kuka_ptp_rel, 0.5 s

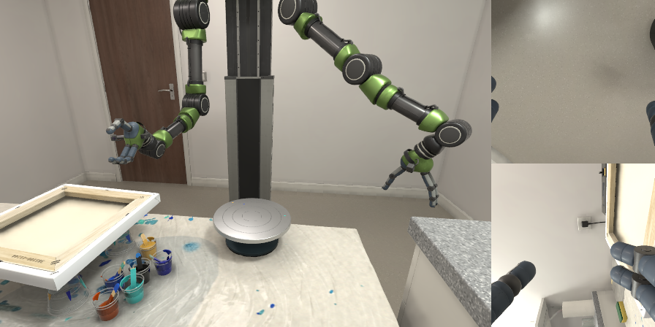R joints 13 -2 78 -14 56 -161, 640 -287 990, 100 5 0, 0 0 -100, 66, tips 0 -42 145, 12 41 146, -12 41 146. L joints 49 47 19 0 -107 0, 422 614 787, -1 -2 -100, -66 -75 2, 126, tips 0 75 145, 12 -74 147, -12 -74 147. Torso joints 674. Camera 1278 190 1182, -93 -14 -34, -15 99 -1

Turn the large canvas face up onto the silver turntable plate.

R: PTP_REL {A1 -0.04, A2 0.16, A3 -0.27, A4 0.05, A5 0.09, A6 -0.08}
R: GRIP(66.1)
L: PTP_REL {A1 -0.08, A2 0.00, A3 -0.01, A4 0.05, A5 0.06, A6 0.07}
SET_torso({t1 -43.6})
